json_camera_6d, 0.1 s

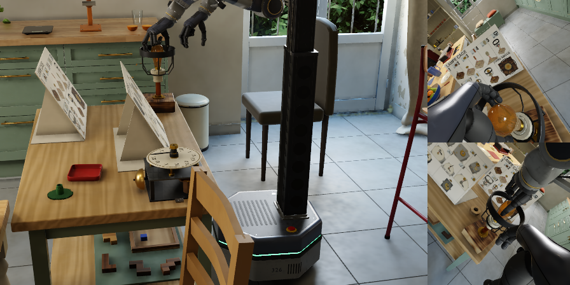R -82 -423 2492, 0 93 36, -89 17 -43, 64, tips 15 7 125, 24 86 125, 6 86 125, -10 40 66, -22 39 59. L -234 -381 2401, -1 93 37, 95 -11 30, 61, tips 15 -9 124, 24 -85 125, 6 -84 125, -10 -40 66, -21 -39 60. Base. Camera 1576, 1 -93 -36
{"right": {"position": [-0.082, -0.423, 2.492], "rotation": [0.464, 0.324, -0.825, -0.886, 0.165, -0.433], "gripper": 0.064, "thumb": [0.015, 0.007, 0.125], "index": [0.024, 0.086, 0.125], "middle": [0.006, 0.086, 0.125], "ring": [-0.010, 0.040, 0.066], "little": [-0.022, 0.039, 0.059]}, "left": {"position": [-0.234, -0.381, 2.401], "rotation": [-0.322, -0.355, 0.877, 0.947, -0.113, 0.302], "gripper": 0.061, "thumb": [0.015, -0.009, 0.124], "index": [0.024, -0.085, 0.125], "middle": [0.006, -0.084, 0.125], "ring": [-0.010, -0.040, 0.066], "little": [-0.021, -0.039, 0.060]}, "base": [0.000, 0.000, 0.000]}

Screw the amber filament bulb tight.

{"right": {"position": [-0.083, -0.423, 2.493], "rotation": [0.464, 0.324, -0.825, -0.886, 0.165, -0.433], "gripper": 0.064, "thumb": [0.014, 0.007, 0.125], "index": [0.023, 0.086, 0.125], "middle": [0.006, 0.086, 0.125], "ring": [-0.010, 0.040, 0.066], "little": [-0.021, 0.039, 0.059]}, "left": {"position": [-0.234, -0.382, 2.402], "rotation": [-0.699, -0.266, 0.664, 0.715, -0.250, 0.653], "gripper": 0.061, "thumb": [0.015, -0.009, 0.124], "index": [0.024, -0.085, 0.125], "middle": [0.006, -0.085, 0.125], "ring": [-0.010, -0.041, 0.066], "little": [-0.021, -0.039, 0.060]}, "base": [0.000, 0.000, 0.000]}
